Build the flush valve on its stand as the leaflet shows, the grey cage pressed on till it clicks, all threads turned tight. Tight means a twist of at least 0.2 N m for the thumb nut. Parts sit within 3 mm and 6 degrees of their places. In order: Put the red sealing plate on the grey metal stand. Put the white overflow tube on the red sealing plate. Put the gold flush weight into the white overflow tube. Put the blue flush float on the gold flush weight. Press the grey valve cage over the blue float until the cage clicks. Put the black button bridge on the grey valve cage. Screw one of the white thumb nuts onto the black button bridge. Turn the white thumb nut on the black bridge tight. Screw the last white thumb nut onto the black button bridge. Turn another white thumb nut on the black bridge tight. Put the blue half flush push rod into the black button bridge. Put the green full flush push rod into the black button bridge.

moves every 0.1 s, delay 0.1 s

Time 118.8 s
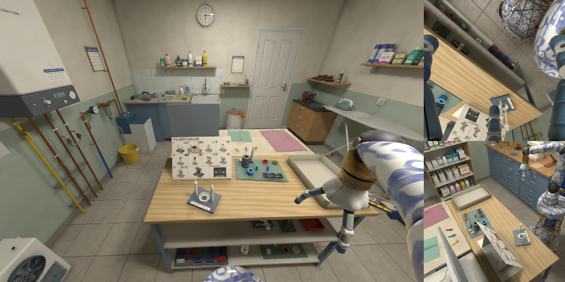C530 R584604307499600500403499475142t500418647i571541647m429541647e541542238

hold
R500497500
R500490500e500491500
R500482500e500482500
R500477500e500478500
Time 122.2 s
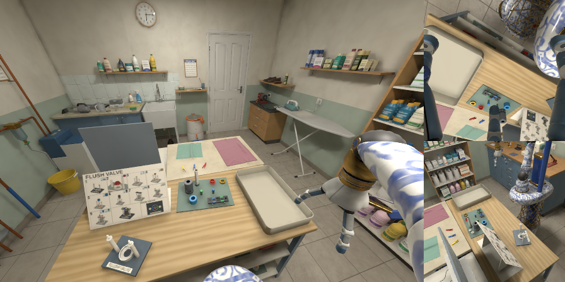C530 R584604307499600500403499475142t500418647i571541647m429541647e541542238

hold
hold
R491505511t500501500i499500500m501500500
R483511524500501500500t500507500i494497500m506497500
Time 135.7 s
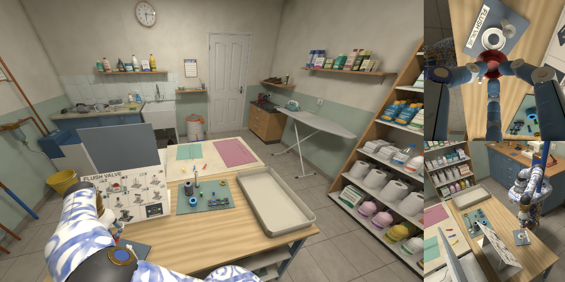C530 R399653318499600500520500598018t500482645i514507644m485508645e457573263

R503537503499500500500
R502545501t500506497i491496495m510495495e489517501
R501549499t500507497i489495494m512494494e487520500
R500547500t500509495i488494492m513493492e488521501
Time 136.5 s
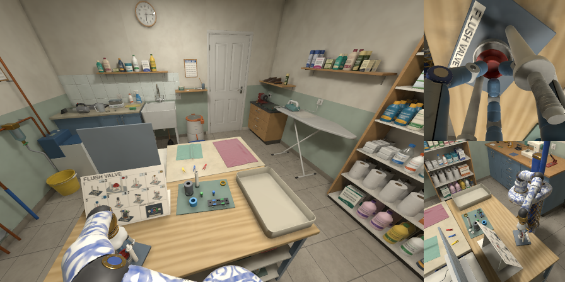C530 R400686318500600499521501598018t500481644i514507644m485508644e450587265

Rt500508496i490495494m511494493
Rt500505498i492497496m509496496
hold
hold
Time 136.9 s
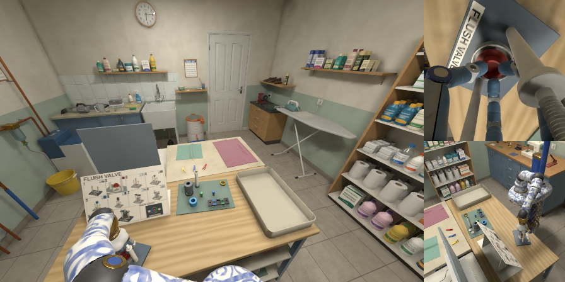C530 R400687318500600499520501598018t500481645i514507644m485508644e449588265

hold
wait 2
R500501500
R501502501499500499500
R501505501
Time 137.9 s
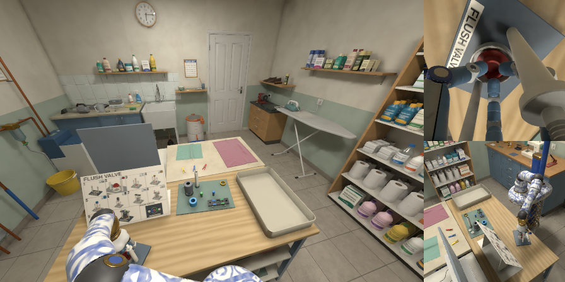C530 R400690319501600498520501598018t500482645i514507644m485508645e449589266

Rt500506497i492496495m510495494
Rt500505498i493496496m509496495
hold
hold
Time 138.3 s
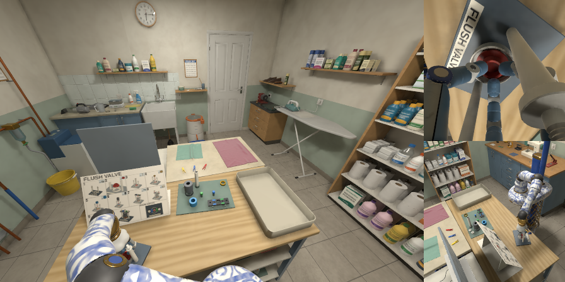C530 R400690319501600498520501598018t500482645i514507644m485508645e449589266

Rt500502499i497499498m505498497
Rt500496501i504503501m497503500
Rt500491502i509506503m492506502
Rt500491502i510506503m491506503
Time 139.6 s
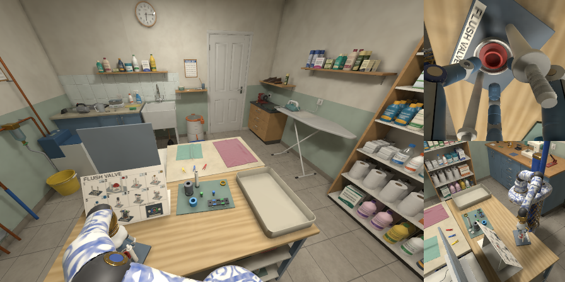C530 R400681319500600498521502598039t500472647i524514647m476514647e451584265

R501454502t500503500i498499500m502499500e509484496
R507454509501500500500t500504499i495497498m506497498
R513458518t500502500i498499500m502499500
R522472530501500500500
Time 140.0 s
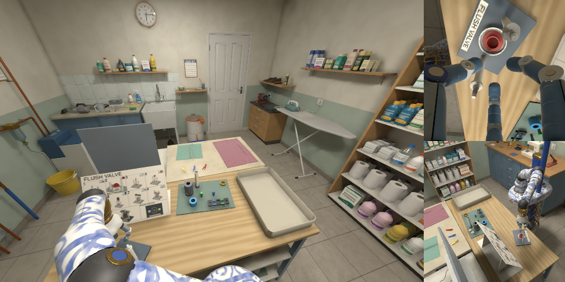C530 R401661320500600499520501598035t500475646i522513646m478513647e456576264

R528486541502500500500
R531495545503500500500
R532497545503500500500
R531497545503500501500e505499521
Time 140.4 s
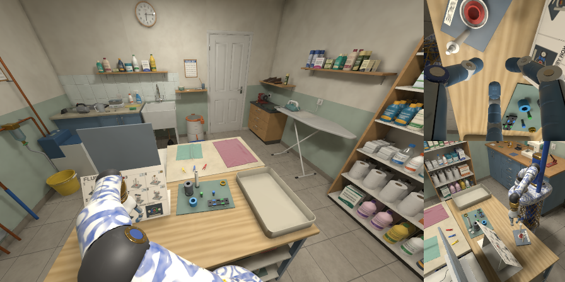C530 R412653336499600502520499598034t500475647i522513647m479513647e460571271

R532497545
R532497544503500501500
R532497545503500501500
R532497545503500501500
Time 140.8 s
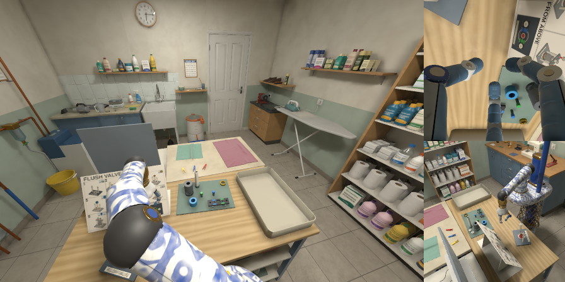C530 R426652355498600505520496598034t500475647i522513647m479513647e463570281

R531497545503500500500
R531497545503500500500
R531497544503500501500e508508528
R531497544503501501500
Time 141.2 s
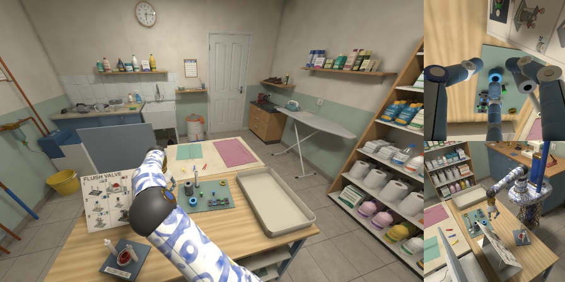C530 R440651375497600509520492598034t500475647i522513647m479513647e467571294

R531497545503501501500
R532497545503500501500
R532497545504500502500
R532496545
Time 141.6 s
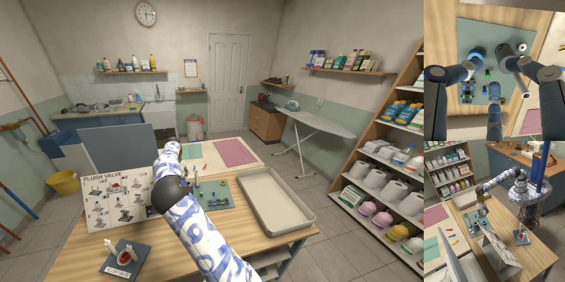C530 R453650394496599512521489597034t500475647i522513647m479513647e473576307

R531497545503500501500
R531503544504500501500
R529509540
R519519527502500501500
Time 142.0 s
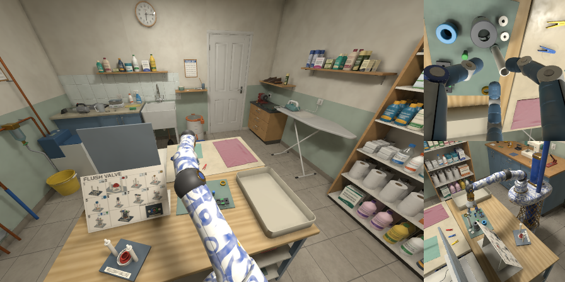C530 R467649413495599516521486597034t500475647i522513647m479513647e483584322

R509526515502500501500
R503518506
R501506501
hold
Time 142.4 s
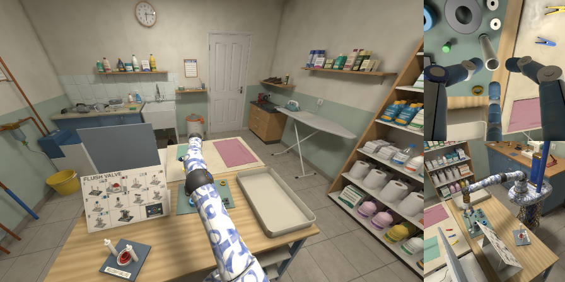C530 R473658421494598518521484596034t500475647i522513647m479513647e488591329

hold
R500507501
R501514502
R501517502e496510502
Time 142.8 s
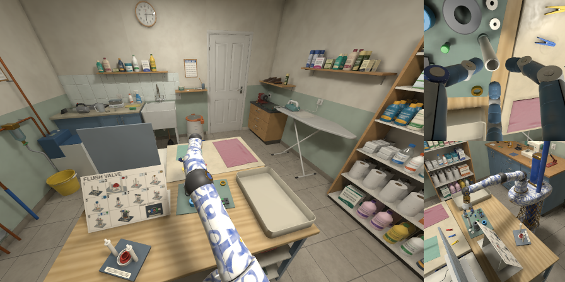C530 R472659421494598518521484596034t500475647i522513647m479513647e487592329

R500517501
R499517500
R500514500
R500509500
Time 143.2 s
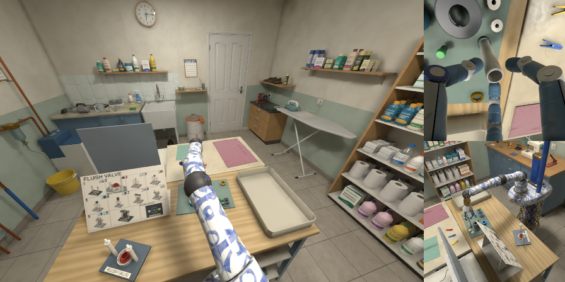C530 R473666422494598518521484596034t500475647i522513647m479513647e486595330

hold
hold
hold
Rt500505500i496497500m505497500
hold
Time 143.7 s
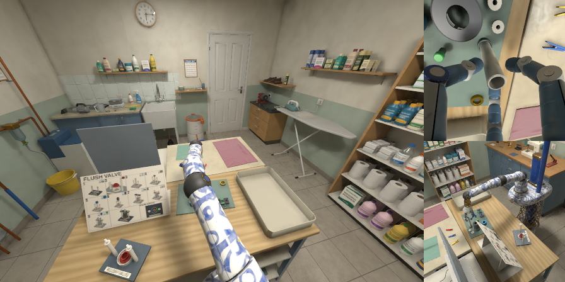C530 R473669422494598518521483596034t500475647i522512647m479513647e486596330

Rt500505500i495497500m505497500
Rt500505500i495498500m505497500
Rt500505500i495498500m505497500
Rt500501499i499499499m502499499
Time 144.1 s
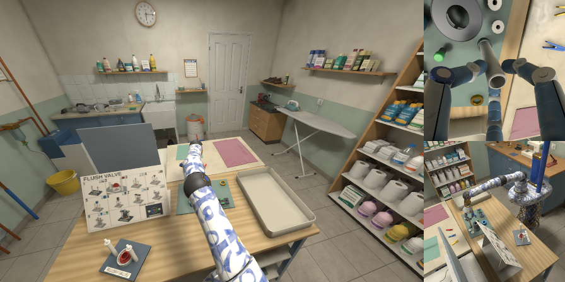C530 R473668422494598518521483596022t500481647i517510647m484510647e486596330

Rt500509495i488493493m512492492
Rt500517491i478487486m522487485
Rt500523487i472484480m528483479
Rm527484481
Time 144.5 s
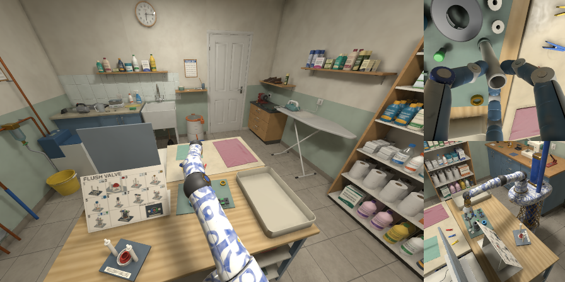C530 R473669422494598518521484596018t500483646i515509646m486508646e486596330

R501492500
R501480500
R499466498
R497455496
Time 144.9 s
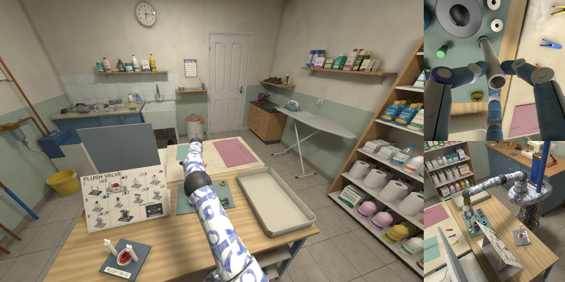C530 R473663422494598518521484596018t500483645i515509646m486508646e486594330

R493452489
R487454480
R480464470
R474477461e477471463
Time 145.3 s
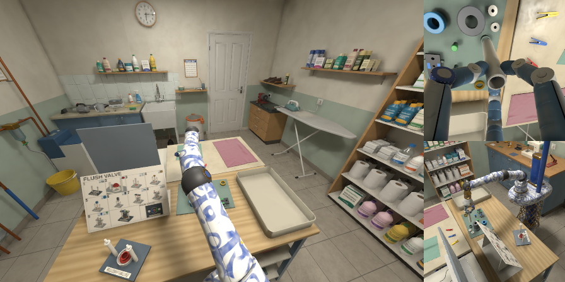C530 R468643415494598519521483596017t500483645i515509646m486508646e486584325

R471489456
R469498454
R469503455
R469504455
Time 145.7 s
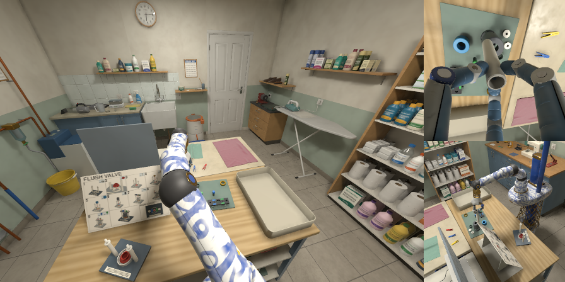C530 R456639397493598519521483596017t500483646i515509646m486508646e476572308

R469505455
R469505455i474483480m526485481e487491464
R469505454e488493464
R469504455e491494466
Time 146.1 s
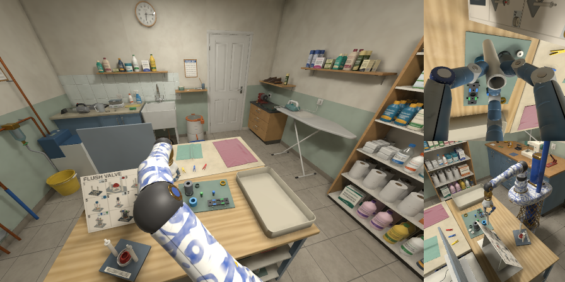C530 R442641378493598519521483596017t500483646i515508646m486508646e471566291

R469504455e492495468
R469505455e493497469
R470505455e494498470
R470505455e495500471
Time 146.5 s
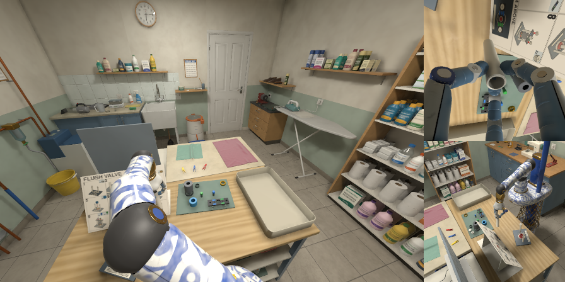C530 R429644358494598519521483596017t500483646i515508645m487508646e467564276

R470504455e495501472
R469505455
R470504456
R470504455
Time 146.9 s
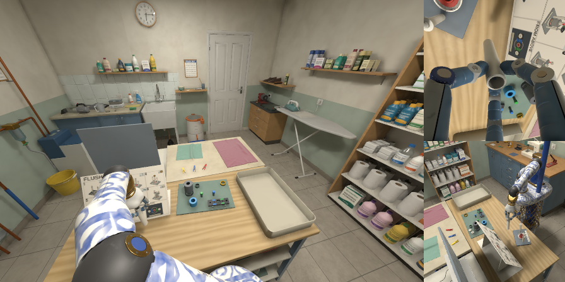C530 R416646339494598519521483596017t500483646i515508645m487508646e465564264

R470508456
R471514458
R477521466
R487527480e490514488
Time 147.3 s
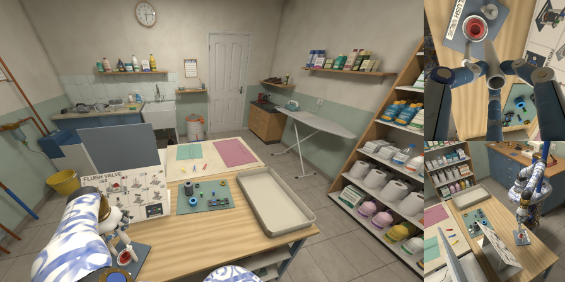C530 R403650321494598519521483596017t500483646i515508645m487508646e463567254

R495523492
R498512498
hold
hold
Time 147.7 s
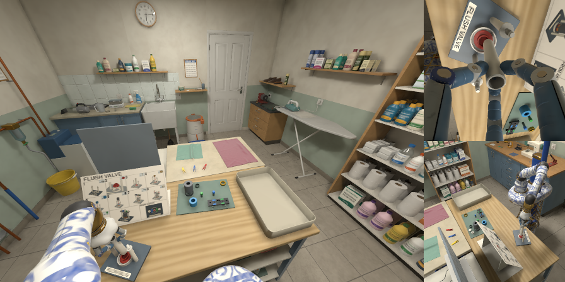C530 R400658317494598519521483596017t500483646i515508645m487508646e459572251

R500503501496500499500
R500507502492500499500
R500510502
R501511500498499500500
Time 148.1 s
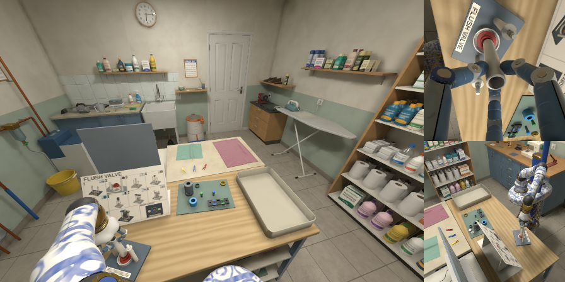C530 R400660318495599512521489597017t500483646i515508645m487508646e458573254

R501511499
R500509500
R500505500
hold
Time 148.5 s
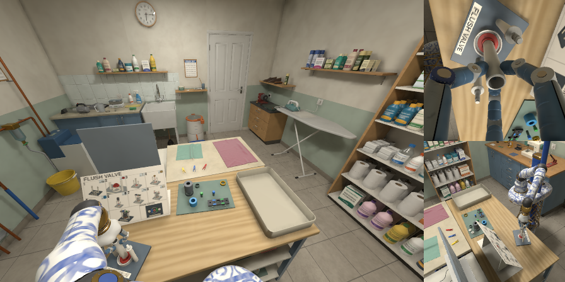C530 R400665318495599512520490597017t500483646i515508645m487508646e457574255

R500500500
Ri474483481m525484482
Rt500517491i480487487m520488487
Rt500506498i493495497m507496497
Rt500499500i500501500m500501500
Rt500499500i501501500m499501500
Rt500499499m499501499
Rt500498499i501501499m498501499
Ri502501500m498501500
Rt500498500i502501500
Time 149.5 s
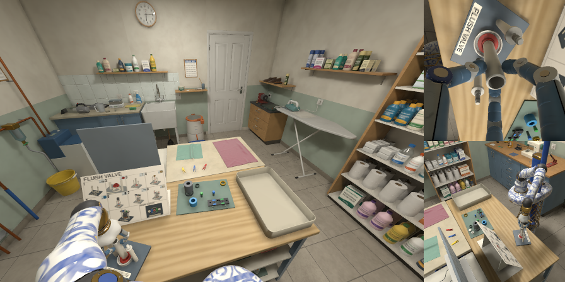C530 R400665318495599512520490597025t500479645i518510646m484510645e457574255

R500498500m497501500
R501487500t500499501m497501501
R502475502t500496501i504502501m495502501
R509466509t500491501i508505501m491505501
R518466517t500489500i510506500m490506500
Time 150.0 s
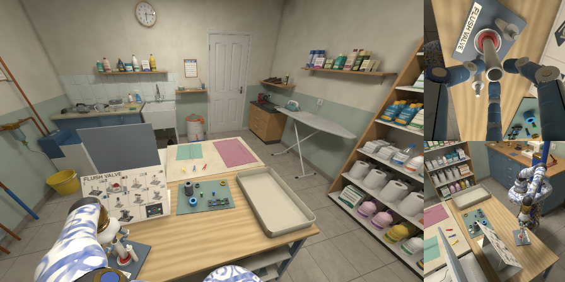C530 R401659318494599512521490597030t500477646i520511646m480511646e459572255

R529481528500499499500t500492500m493504500e511487510
R537499534500498499500e507492514
R539508538500498499500
R540510538501498499500
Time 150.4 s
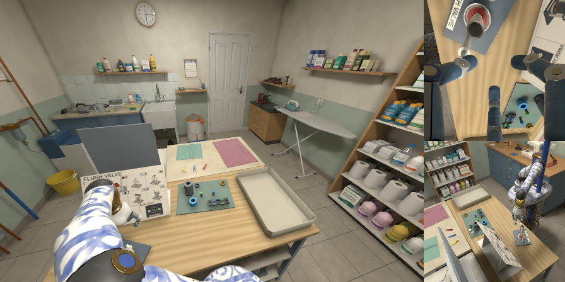C530 R412651329495599511519490598051t500466646i529517646m471517647e464566260

R540511538501498499500
R540511538501498499500
R541511538501498499500
R540510538500498499500e504501526
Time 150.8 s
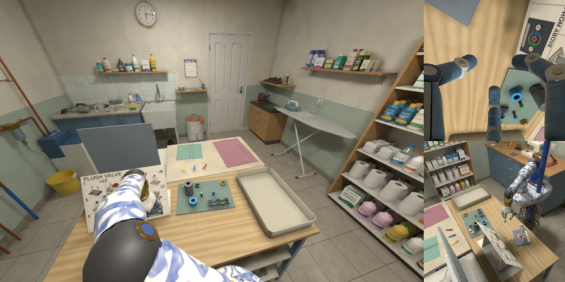C530 R430656345496599512516489598052t500466647i530517646m471517647e467563270

R539510537500498499500e503503527
R540510538501498499500e505504528
R541510538501498499500e507505530
R540510538501498499500e508506532
